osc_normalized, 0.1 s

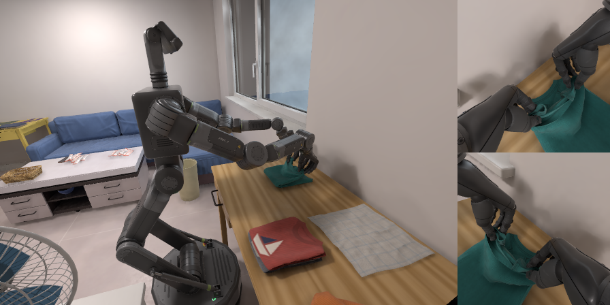R 623 -33 835, -25 19 -95, 94 27 -19, 1, tips 14 35 125, 21 50 125, 4 54 125, -11 46 120, -28 49 109. L 622 85 836, -24 -19 -95, -95 23 19, 0, tips 16 -39 125, 22 -53 126, 5 -56 126, -12 -53 120, -28 -49 109. Base. Camera 89 -903 1362, 16 91 -39, 98 -21 -7

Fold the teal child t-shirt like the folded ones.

[0.026, -0.003, -0.031, -0.002, 0.011, -0.001, 1.00, 0.000, 0.000, 0.000, 0.000, 0.000, 0.000, 0.000, 0.000, 0.000, 0.000, 0.000, 0.000, 0.000, 0.000, 0.000, 0.029, 0.001, -0.030, 0.000, 0.000, 0.000, 1.00, 0.000, 0.000, 0.000, 0.000, 0.000, 0.000, 0.000, 0.000, 0.000, 0.000, 0.000, 0.000, 0.000, 0.000, 0.000, 0.000, 0.000, 0.000]
